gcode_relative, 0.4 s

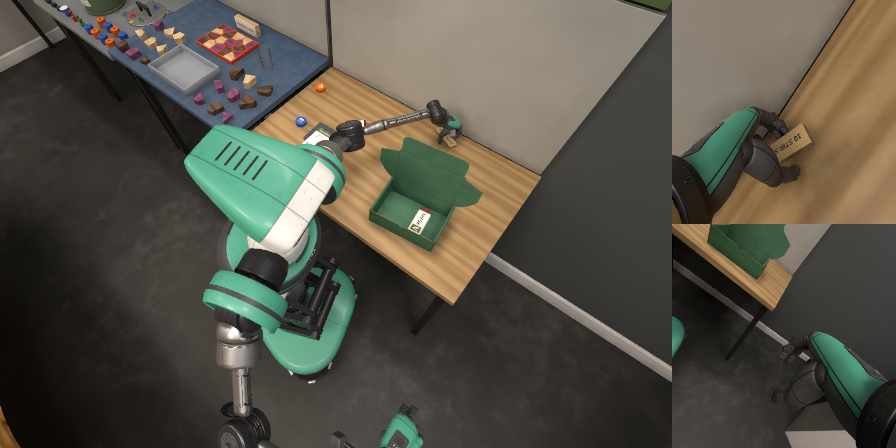R 487 -308 151, 6 14 -99, 34 93 15, 47, tips 15 16 125, 23 78 125, 6 78 125, -10 40 66, -21 39 60. L 399 772 16, -5 5 -100, -68 -73 0, 52, tips 15 -14 124, 24 -81 126, 6 -81 125, -10 -40 66, -21 -39 60. Base. Camera 375 -325 1124, -21 44 -88, 93 37 -4

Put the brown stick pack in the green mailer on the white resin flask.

T1 G91 G1 X0.0 Y0.0 Z0.0 A0.0 B0.0 C0.0 S47.0
T2 G91 G1 X0.0 Y-0.1 Z3.1 A0.0 B0.0 C0.0 S35.4
T2 M100 (thumb) 0.1 -4.8 0.0
T2 M100 (index) 0.0 7.2 0.0
T2 M100 (middle) 0.0 6.3 0.0
